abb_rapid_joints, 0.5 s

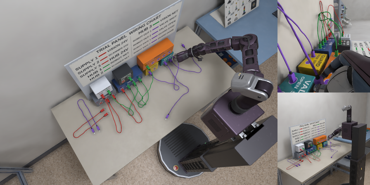R joints 83 54 -118 94 -19 8 39, 546 -162 152, 69 8 -72, -9 100 2, 4, tips 13 27 105, 13 48 106, 5 38 53, -9 36 47, -19 35 43. Torso joints 802. Base. Camera 80 473 1322, 32 -22 -92, -58 -81 -1
MoveAbsJ [82.7,54.4,-117.8,94.4,-19.1,8.3,38.6], vmax, fine, tool0;
g_MoveTo 3.9;
Set_thumb [12.8,26.9,104.5];
Set_index [13.2,48.5,105.9];
Set_middle [5.5,38.4,52.8];
Set_ring [-8.5,36.0,47.1];
Set_little [-18.5,34.6,42.7];
Set_torso [802.0];
Set_base [0.0,0.0,0.0];

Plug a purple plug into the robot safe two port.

MoveAbsJ [91.1,46.8,-127.7,87.4,-14.6,12.1,49.2], vmax, fine, tool0;
g_MoveTo 0.0;
Set_thumb [13.8,36.8,101.6];
Set_index [15.2,37.4,101.9];
Set_middle [5.5,38.3,52.7];
Set_ring [-8.6,36.1,47.0];
Set_little [-18.3,34.6,42.6];
Set_base [0.1,0.0,0.0];
